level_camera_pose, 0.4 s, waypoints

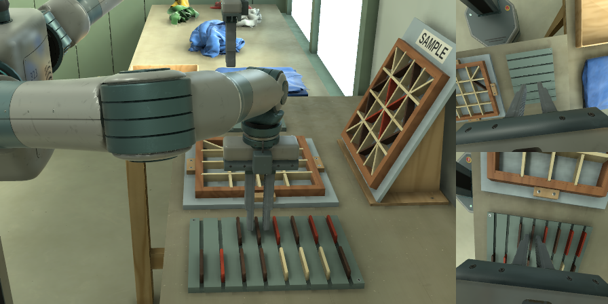R 59 579 909, 0 100 -1, 100 0 4, 18. L 9 446 1500, 0 100 0, -4 0 100, 30. Camera 602, 0 43 90, 100 0 0
R515645477500600499600500504018 L502611625500600500496500600030

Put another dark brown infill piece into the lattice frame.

R515647477500600500600500504018 L502612625500600500495500600030
